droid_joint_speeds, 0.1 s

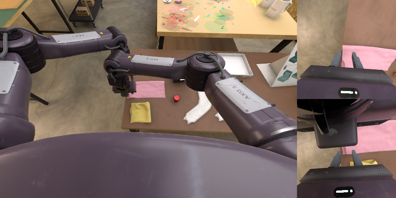R joints 74 -12 -97 66 -77 -28 162, 459 136 55, 26 -2 -96, 8 -100 4, 35. L joints 85 28 -107 78 -68 -1 -35, 543 145 56, 4 -3 -100, 8 -100 3, 35. Torso joints 746. Base. Camera 120 5 656, 45 2 -89, 5 -100 0

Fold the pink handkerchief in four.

[-0.06, -0.01, -0.05, -0.07, 0.09, -0.02, -0.06, 0.68, -0.07, -0.01, -0.03, -0.04, 0.07, -0.03, -0.03, 0.68, -0.002, 0.000, 0.000, 0.00]
